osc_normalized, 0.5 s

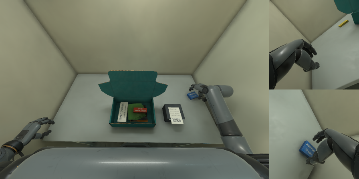R 521 -493 65, 8 -24 -97, 94 33 -1, 74, tips 17 2 123, 28 92 125, 6 92 125, -13 40 67. L 247 498 121, 35 0 -94, -94 0 -35, 29, tips 17 -24 123, 26 -70 124, 6 -70 124, -15 -70 121. Base. Head 0 54. Camera 122 0 678, 58 0 -81, 0 -100 0

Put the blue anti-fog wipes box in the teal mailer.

[0.060, -0.039, -0.104, 0.041, 0.015, 0.000, -0.55, 0.000, 0.000, 0.000, 0.000, 0.000, 0.000, 0.000, 0.000, 0.000, 0.000, 0.000, 0.000, 0.000, 0.000, 0.000, 0.000, 0.000, 0.000, 0.38, 0.000, 0.000, 0.000, 0.000, 0.000, 0.000, 0.000, 0.000, 0.000, 0.000, 0.000, 0.000, 0.000, 0.000, 0.000, 0.000, 0.000]
